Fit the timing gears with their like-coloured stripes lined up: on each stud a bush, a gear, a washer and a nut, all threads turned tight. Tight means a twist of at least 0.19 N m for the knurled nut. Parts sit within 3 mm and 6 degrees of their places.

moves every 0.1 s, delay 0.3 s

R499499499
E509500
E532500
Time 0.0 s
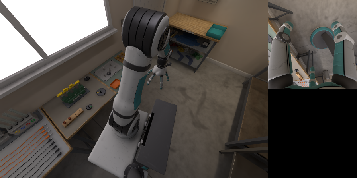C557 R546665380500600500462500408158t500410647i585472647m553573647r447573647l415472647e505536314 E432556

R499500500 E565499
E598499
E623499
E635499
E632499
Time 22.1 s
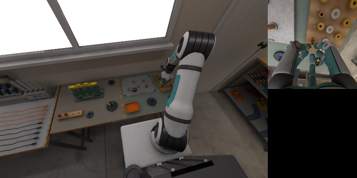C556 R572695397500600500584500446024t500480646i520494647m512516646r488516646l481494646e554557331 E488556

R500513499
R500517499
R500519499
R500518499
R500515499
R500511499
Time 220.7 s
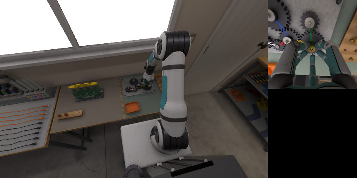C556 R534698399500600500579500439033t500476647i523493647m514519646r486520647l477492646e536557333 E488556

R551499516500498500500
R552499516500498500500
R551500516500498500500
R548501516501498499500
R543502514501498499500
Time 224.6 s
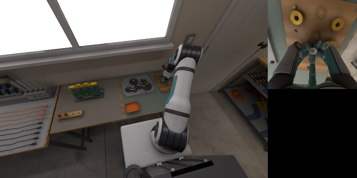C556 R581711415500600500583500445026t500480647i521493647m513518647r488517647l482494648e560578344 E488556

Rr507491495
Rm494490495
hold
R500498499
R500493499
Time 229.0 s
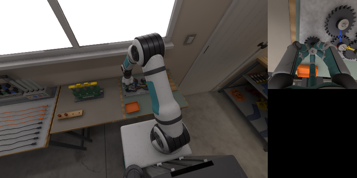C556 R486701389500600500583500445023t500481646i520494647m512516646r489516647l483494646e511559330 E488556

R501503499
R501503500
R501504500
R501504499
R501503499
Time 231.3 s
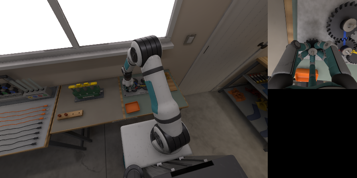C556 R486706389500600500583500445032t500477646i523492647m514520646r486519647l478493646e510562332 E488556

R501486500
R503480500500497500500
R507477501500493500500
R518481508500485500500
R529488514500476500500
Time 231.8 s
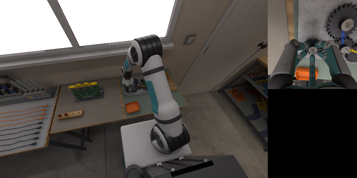C556 R486702389500600500584500445035t500475646i524492647m515521646r485521647l476492646e512559330 E488556

R537494519500467500500
R541497521500462500500
R542499521500461500500
R542499521500460500500
R543499522500459499500
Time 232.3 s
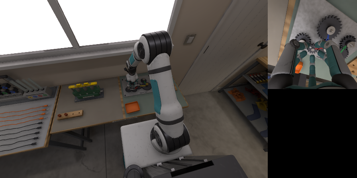C556 R500695396500600500599500486035t500475646i524492647m515521646r485521647l476492646e520557331 E488556

R544499522501458499500
R544499522501458500500
R544499522502459500500
R543499521503460499500
R541500520505461499500
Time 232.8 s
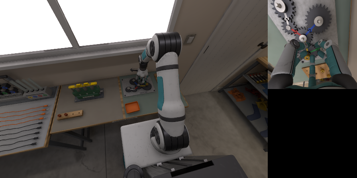C556 R523695408500600500580500560035t500475646i524492647m515521646r485521647l476492646e532561336 E488556

R540499520506461499500
R540499520506461498500
R540499520506462497500
R540500520505463497500
R538502519504465496500
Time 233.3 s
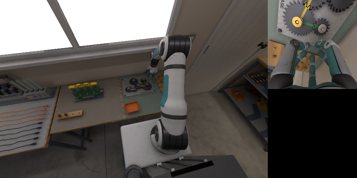C556 R546695420498600507517493598035t500475646i524492647m515521646r485521647l476492646e543565340 E488556

R529503514503473497500
R518504508501483498500
R508503503500491498500
R503500501
R500499499
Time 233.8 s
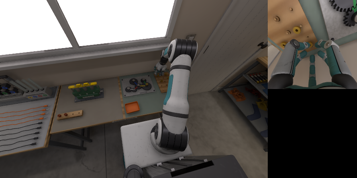C556 R565697430497599513457487590035t500475646i524492647m515521646r485521647l476492646e552572343 E488556

hold
hold
hold
hold
R499499499
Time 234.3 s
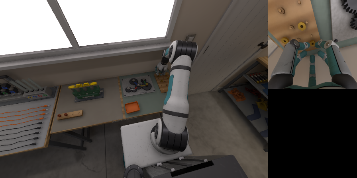C556 R567697431498599512453488587035t500475646i524492647m515521646r485521647l476492646e552573343 E488556

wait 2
R500505501501498500500
R499511502501496500500
R499516503499496499500
R499519503498496499500
R499519502497497499500
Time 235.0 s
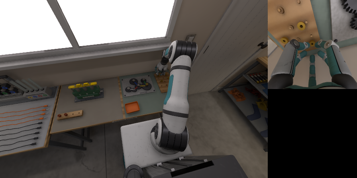C556 R566699431497599513451487586035t500475646i524492647m515521646r485521647l476492646e552575344 E488556

R500516501495499499500
R499512501493500499500
R499508500493500498500
R500503499496500499500
R500500499
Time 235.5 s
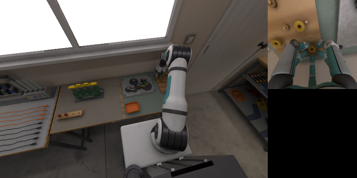C556 R566709433499600506447494584035t500475646i524492647m515521646r485521647l476492646e552586350 E488556

R500499499500500500500
hold
Rt500501500i498501499m500499500r502498499
Rt500504500i495502499m498496500r503495499l504501500
hold
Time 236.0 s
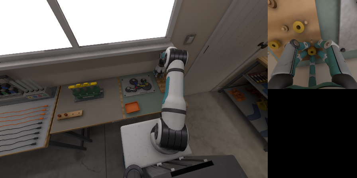C556 R566711433500600500446500584035t500475646i524492647m515521646r485521647l476492646e551588351 E488556

Rt500504500i496501500m497496500r503496500l504502500
Rt500504500i496501500m497496500r503497500l504502500
Rt500504500i496501500m497496500r503497500l504502500
Rt500499500i496501500m497496500r501500500l504501500
Rt500501499i499500499m499499499r501498499l501500499
Rt500506497i493502496m495494496r505493496l508502496
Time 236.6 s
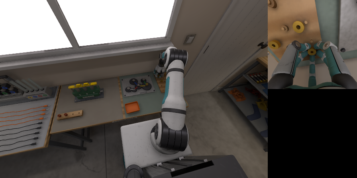C556 R566711433500600501446499584024t500480647i519494646m512516647r488516647l480494647e551588351 E488556

Rt500512495i487505492m492489492r509487492l514505492
Rt500514493i483506490m489485489r512484489l518506489
Rt500511495i486504493m491488492r510487491l515505492
Rt500508496i489503495m493490494r508489493l512503494
hold
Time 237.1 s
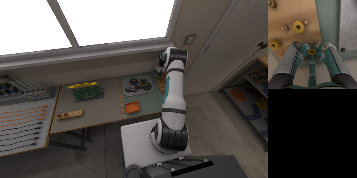C557 R566711433500600500446500584020t500481646i517495646m510514646r489515647l481494646e551588351 E488556

Ri489503494
R500498499501500500500
R500495498506500501500
R500491498510499502500
R499483497509492501500
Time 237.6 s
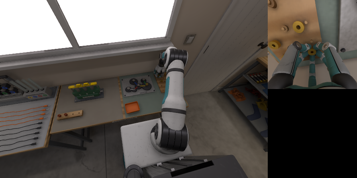C557 R566711433500600501447499584020t500481646i517494646m510514646r489515646l481494646e551588351 E488556

R497478497506484499500
R491475496504472497500
R484476493502461495500
R477480490501456494500t500510495l513504493
R472486487500453493500t500511494i487504492m492489492r509487491l515504491
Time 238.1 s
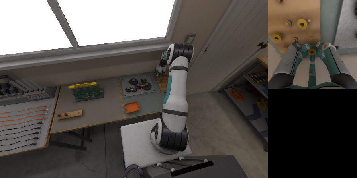C556 R564702432498599514427489567020t500481646i517494646m510514646r489515646l481494646e551575345 E488556

R468491486499452493500t500512493i485505491m491487491r510486490l517505490
R466495485499452494500t500513493i484505490r511485489
R465498485498452495500m490487491l517505490
R464499485498452495500i484505491r510485490
R465500484498452495500
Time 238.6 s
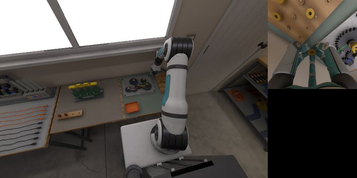C556 R548695425498599512401500485020t500481646i517494646m510514646r490515646l482494646e543567341 E488556

R467500485497453495500
R471502488497455496500
R477503491498458498500
R486503493498469499500
R493503496498481499500
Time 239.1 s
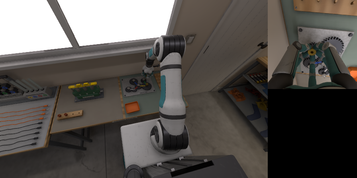C556 R529696418500600505452505413020t500481646i516494646m510514646r489514646l482494646e533565339 E488556

R498502498499491500500t500511495i487504493m492489493r509487492l515503492
Rt500509496i489503495m494491495r507489494l512502494
hold
Ri489503494
Rm493491494r507489493
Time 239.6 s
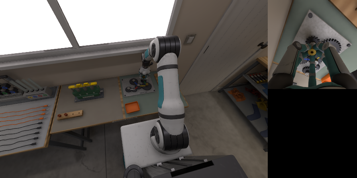C556 R525698416499600503483502401020t500481646i517494646m510514646r489515646l482494646e531566340 E488556

hold
hold
R502499499
hold
hold
hold
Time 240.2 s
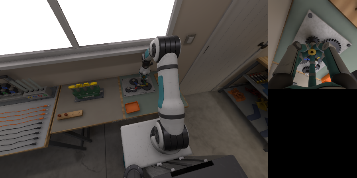C556 R525698416499600503483503401020t500481647i517494646m510514646r489515646l482494646e531566340 E488556

R500500499
R500502499
R500504500499500500500
R501504500
R501504499
R501503499500500499500
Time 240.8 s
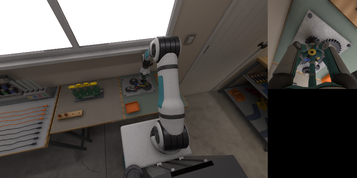C556 R525699416499600502483502401020t500481647i517494646m510514646r489514646l482494646e531567341 E488556

R500505499499500499500t500510494i488503493m493491494l513503493
R500505500t500510495i489503494m493492495l512503494
R500503499r506489494
R500500499i488503494
Rt500511494i486504492m492490493r507488492l514503492
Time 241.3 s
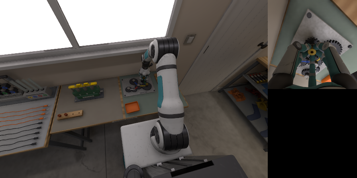C556 R525702416500600500483501401020t500481646i517494646m510514646r490514646l482494646e531569342 E488556

Rt500512493i485504491m491488492r508486491l516503491
Rt500513493i483505490m490487491r509485490l517504490
R500500500499504500500l517504491
R499500500499511500500
R499500500500522501500
R499500500501533501500
R499500500501541500500
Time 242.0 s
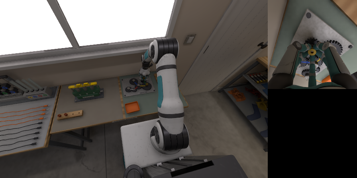C556 R525702417500600500478500402020t500481646i517494646m511514646r490514646l482494646e531569343 E488556

R500500500500547500500
R500500500500550500500
R500500500500551500500
R500500500500552500500
R500500500500552501500
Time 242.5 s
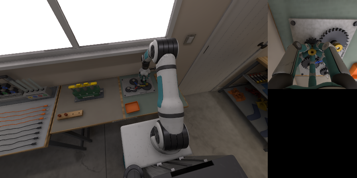C556 R525702417500600500419500441020t500481646i517494646m511514646r490514646l482494646e531569343 E488556

R500500500501551501500
R500500500500551500500
R500500499500551500500
R500500499500552500500
R501500499500552500500
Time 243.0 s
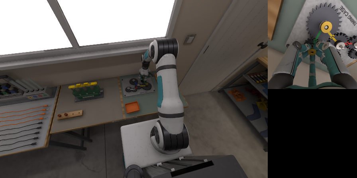C556 R525702417500600500406500533020t500481646i517494646m511513646r490514646l482494646e531569343 E488556

R501500499500551501500
R500500499500551501500
R500500499500551500500m489488491r508485491l517503490
R500500499500551500500
R500500498500551500500
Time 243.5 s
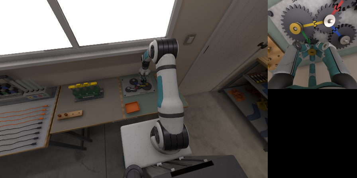C556 R525702417500600500475500597020t500481646i517494646m510513646r490514646l482494646e531569343 E488556

R500500498500551500500
R500500498500551500500
R500500498501551501500
R500500498501551501500
R500500498500551500500
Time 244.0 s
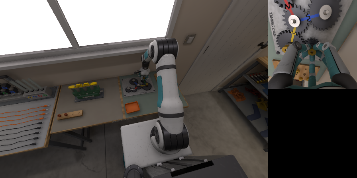C556 R525702417500600500566500575020t500481646i516495646m509514646r489514646l482494646e531570342 E488556

R500500498500551500500
R499500498500551501500
R499500498500551501500i484504491m491487491r510485490
R499500498500550500500
R499500499500550500500
